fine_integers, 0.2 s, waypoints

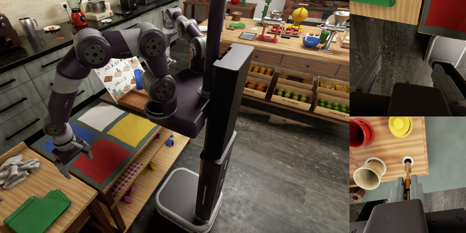R 459 -446 165, 0 0 -100, 3 -100 0, 13. L 261 485 279, 0 0 -100, 0 -100 0, 94. Base. Camera -310 687 931, 40 -64 -66, -86 -51 -2
45865,-44570,16486,31389,408,53,1312,26069,48465,27891,31407,-2,-31,9400,0,0,0

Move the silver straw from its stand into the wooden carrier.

45856,-44577,15912,31398,409,70,924,26070,48474,27889,31399,-2,-31,9400,3,12,-1
